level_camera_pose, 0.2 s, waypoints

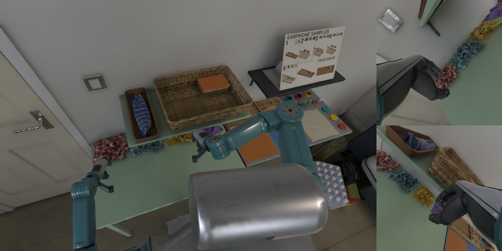R 86 753 425, -3 100 9, -33 -9 94, 36, tips 15 21 125, 21 72 125, 4 72 125. L -343 902 353, -2 98 20, 7 21 -98, 39, tips 15 -20 124, 21 -74 125, 4 -74 125. Base. Camera 1095, 5 81 58, 100 -6 0
R521688356497600509467491594036t500500500i500500500m500500500 L414726338498598520507521402039t500500500i500500500m500500500 B500500500

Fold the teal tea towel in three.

R521689356497600509467491594036
